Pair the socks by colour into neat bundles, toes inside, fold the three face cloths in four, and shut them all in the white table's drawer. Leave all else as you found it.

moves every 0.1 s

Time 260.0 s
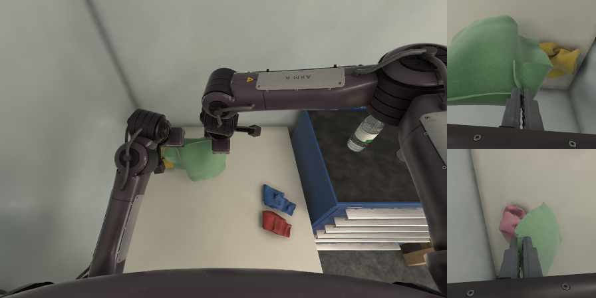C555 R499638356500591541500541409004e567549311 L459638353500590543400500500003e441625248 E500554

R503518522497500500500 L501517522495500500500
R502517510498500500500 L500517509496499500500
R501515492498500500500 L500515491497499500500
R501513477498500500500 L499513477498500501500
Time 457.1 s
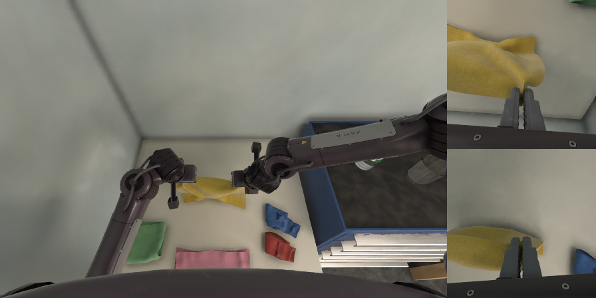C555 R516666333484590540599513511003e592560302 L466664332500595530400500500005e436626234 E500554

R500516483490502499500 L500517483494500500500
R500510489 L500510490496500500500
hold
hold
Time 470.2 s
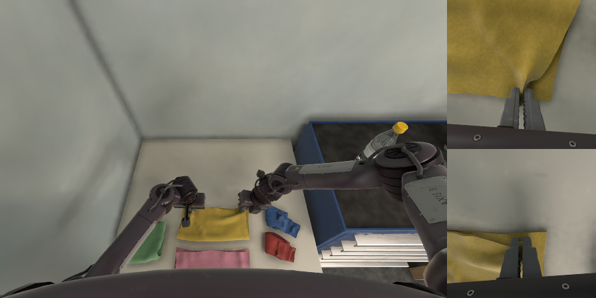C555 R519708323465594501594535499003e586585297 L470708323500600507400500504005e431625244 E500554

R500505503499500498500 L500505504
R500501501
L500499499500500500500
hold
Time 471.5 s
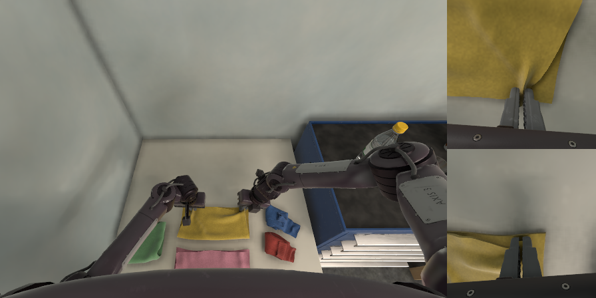C555 R519709324466594500594534499003e584586297 L470709324500600506400500504007e432625246 E500554

L497500499
L497500499500500500508
L497500499
L497500499500500500504
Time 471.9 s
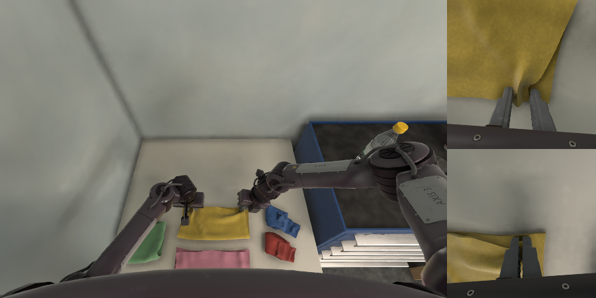C555 R519709324466594500594534499003e584586297 L469709324500600506400500504025e432625245 E500554

L497500499
L497500499500500500504
L496500499
L497500499500500500505
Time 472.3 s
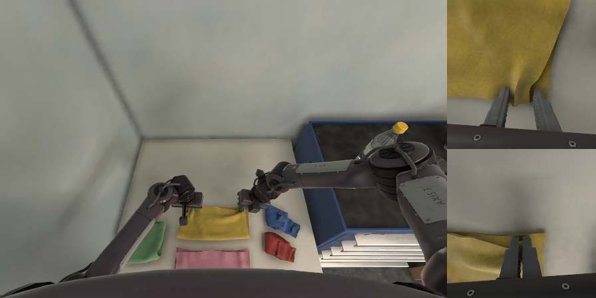C555 R519709324466594500594534499003e584586297 L467709324500600506400500504035e432625245 E500554

L497500500
L498500499500500500504
L497500499
L497500499
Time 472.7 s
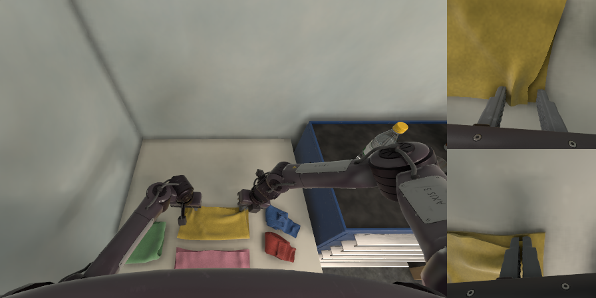C555 R519709324466594500594534499003e584586297 L466710324501600506400500504039e431625245 E500554

hold
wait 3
L499501499
hold
hold
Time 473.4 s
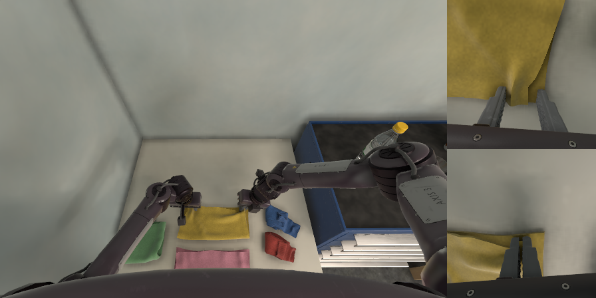C555 R519709324466594500594534499003e584586297 L466710324501600506400500504039e431625245 E500554

hold
R502498499500500495510
R504498499500500489517
R504498499500500487500
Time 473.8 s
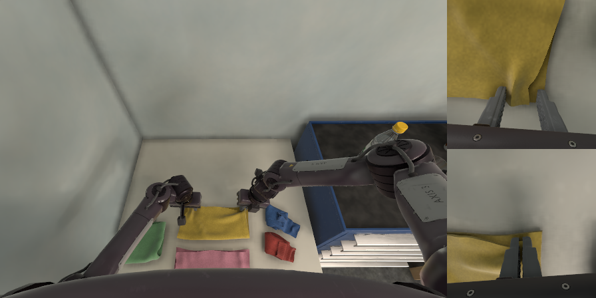C555 R520709324474596500596526499007e582585299 L466710324501600506400500504039e431625245 E500554

R505499499500500487514
R507500500499500487500
R510501499499500487500 L500500499
R510501499500500490500
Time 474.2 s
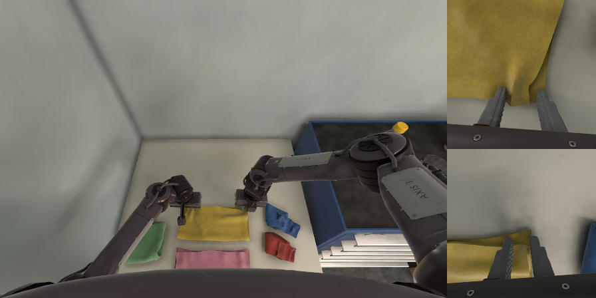C555 R524709324493600500600507499021e574584301 L466710324501600506400500504039e431625245 E500554

R510500499500500494500
R511500499500500496500
R510500499500500497500e503504497
R506500499
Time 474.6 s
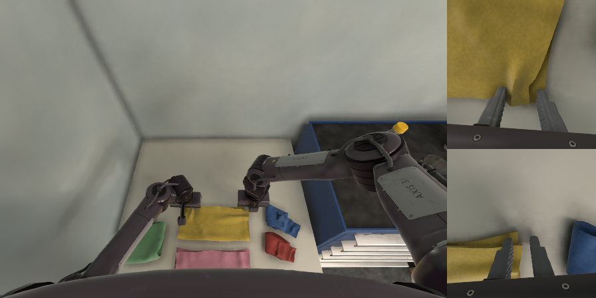C555 R528709324500600500600500499021e574585301 L466710324501600506400500504039e431625245 E500554

R502500499
hold
hold
R500487499 L500486500501500501500
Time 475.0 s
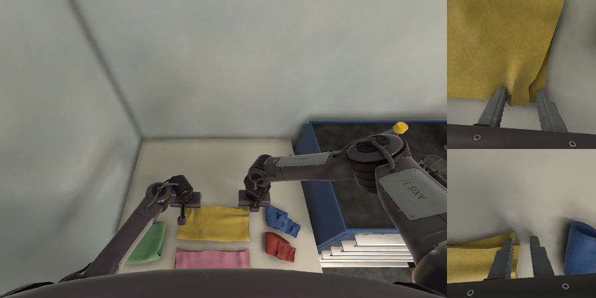C555 R528709323500600499600500499021e574585301 L466709324500600506400500504039e431625245 E500554

R500476500500500500505 L499473500
R498478499 L497471503502500501500
R495487496500500500510 L494477506502500501500
R489491495 L487481512502499500500
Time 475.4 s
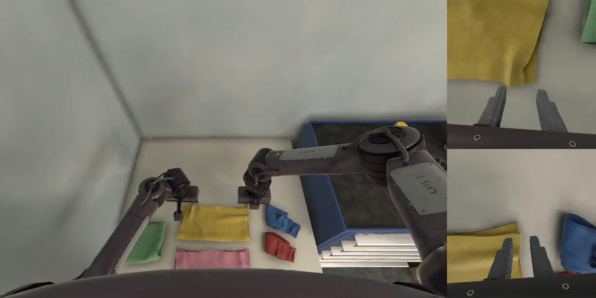C555 R527701323500600500600500499028e577581302 L464698327499600509400499503039e432625242 E500554

R482493494500500500515 L481483517503499500500
R478495492 L476485521503500500500
R475496490500500500504 L473487523502499500500
R475497489 L475489522502499500500
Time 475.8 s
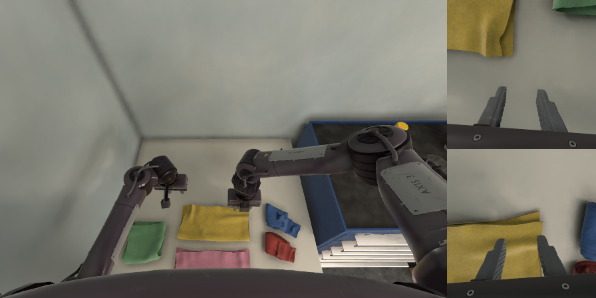C555 R517699320500600500600500499040e573581303 L453692336499599512400499502039e433625244 E500554

R475498489 L477489521503500500500
R476500489 L479491520503499500500
R475501489 L480491520503499500500
R473502489 L481493519503499500500
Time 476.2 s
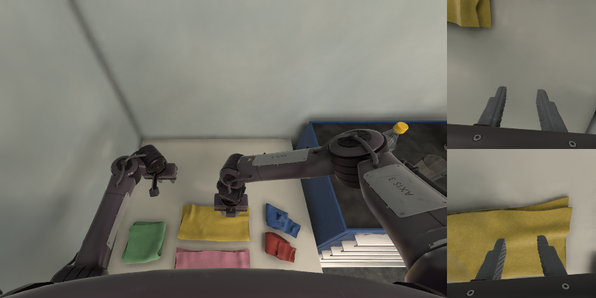C555 R506699315500600500600500499040e565584303 L444688345499599517400499501039e431624250 E500554

R471502488 L482493520503499500500
R470504487 L482494520503499500500
R471504488 L483496519503500500500
R482503491 L490497511502500500500
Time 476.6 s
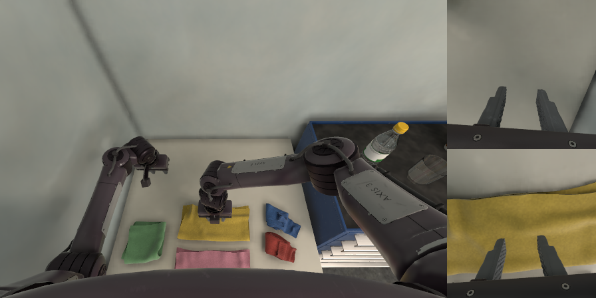C555 R493701310500600499600500499040e554588301 L436686354500598521400500500039e429622256 E500554

L498498503
R502499499
hold
hold
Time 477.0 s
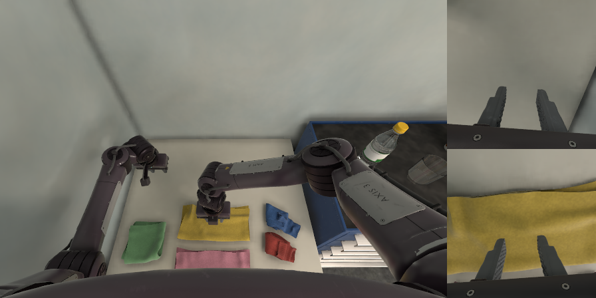C555 R493701310500600500600500498040e553589301 L436686354499598521400499500039e428621257 E500554

hold
L500499498
hold
L502499498
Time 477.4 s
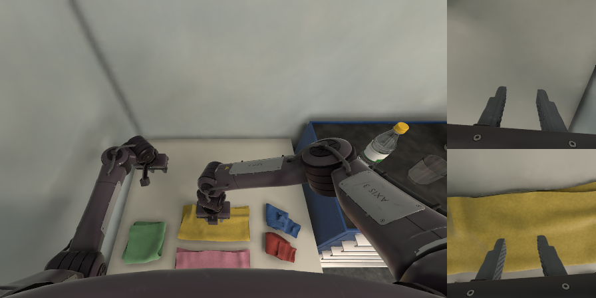C555 R493701310500600500600500499040e553589301 L436686354500598521400500500039e428621257 E500554

hold
hold
hold
R501508498
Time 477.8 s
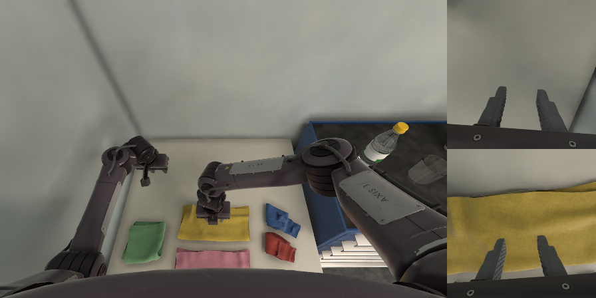C555 R493701310500600500600500498040e553589301 L436686354500598521400499500039e428621256 E500554

R500517498500501500500
R500521498500502500500
R501519498500502500500
R501511498
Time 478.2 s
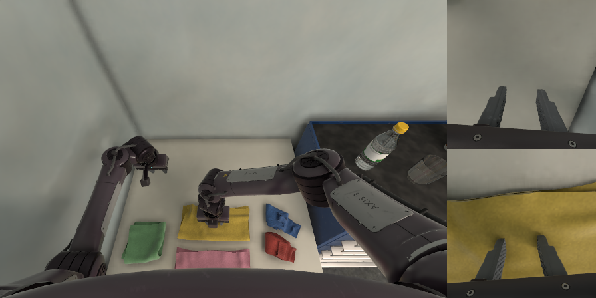C555 R493710310501600499600499496040e549593298 L436686354500598521400500500039e428621256 E500554

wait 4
R501501498
hold
R501502499
hold
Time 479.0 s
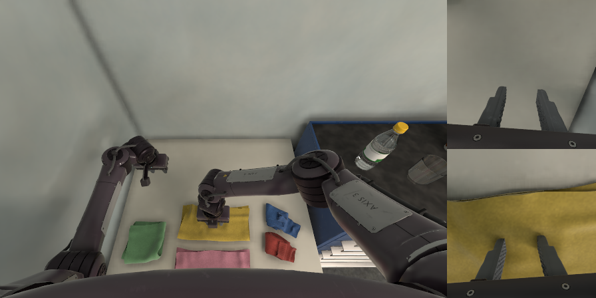C555 R492710310501600499600499496040e549594298 L436686354500598521400499500039e428621257 E500554

R501501498
R501501499500500500490
R501501499500500500490
R501501498500500500490
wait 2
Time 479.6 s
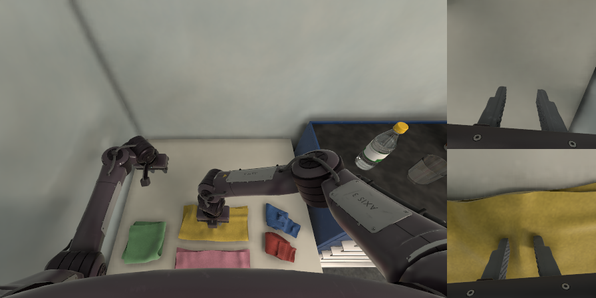C555 R492710310501600499600499496031e549593298 L436686354500598521400499500039e428621257 E500554

R502502499
R502502499500500501490
R502501499500500500490
R502501499500500500490
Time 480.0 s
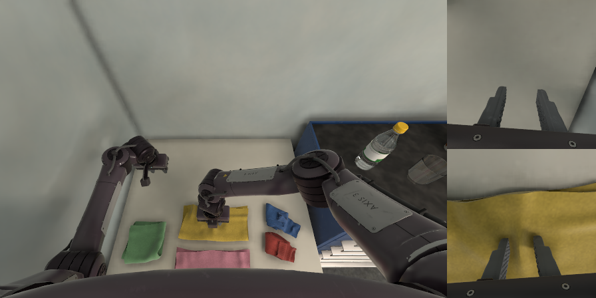C555 R492710310500600499600500496024e549593298 L436686354500598521400499500039e428621257 E500554

hold
R502502498500500500490
R502502498500500500490
R502502498500500500490
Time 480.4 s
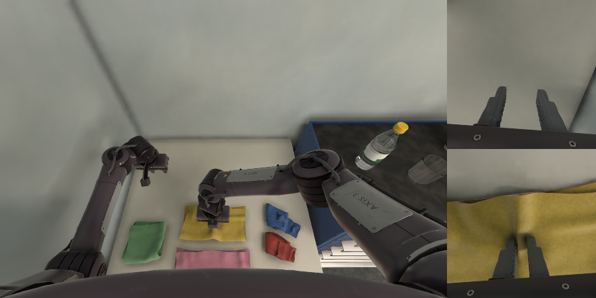C555 R492710310500600499600500497014e549593298 L436686354500598521400500500039e428621257 E500554

hold
R501502499500500500494
hold
R502501498
hold
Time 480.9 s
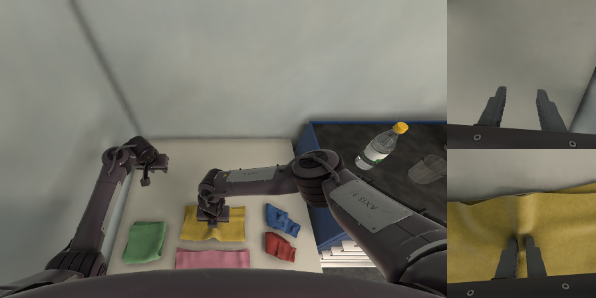C555 R492710310500600499600500497010e549593298 L436686354500598521400500500039e428621257 E500554

R502502499500501500495
R502502499500501500495
R502502498500500500500
hold
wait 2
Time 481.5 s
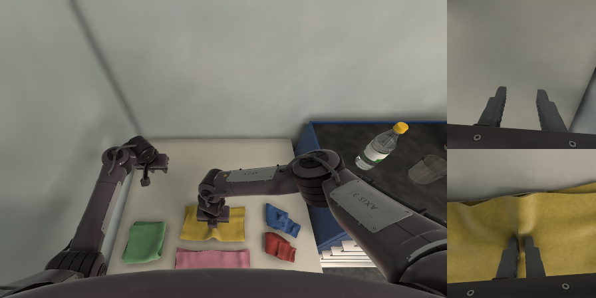C555 R492710310500600500600500496008e549593298 L436686354500598521400500500039e428621257 E500554

hold
hold
R501490498
R499479498
R497474499500499501500
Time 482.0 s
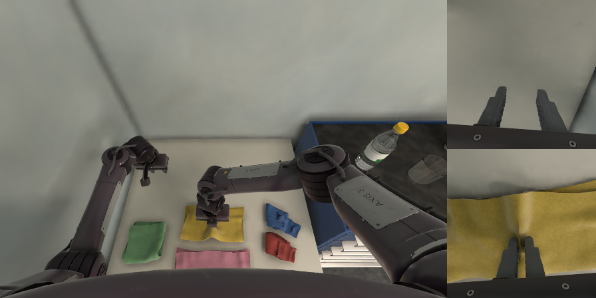C555 R492704309500600500600500496008e551591299 L436686354500598521400500500039e428621256 E500554

R496473499
R495474499501500501500
R492474499500500502500
R490475499500500502500
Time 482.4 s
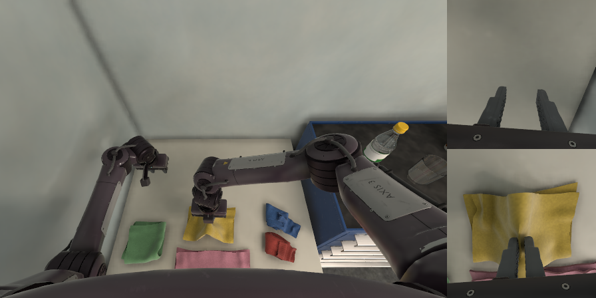C555 R488693309498600500600502497008e554586302 L436686354500598521400500500039e428621256 E500554

R488475499500500503500
R487476499500500503500
R486477499500500503500
R484479499500500503500
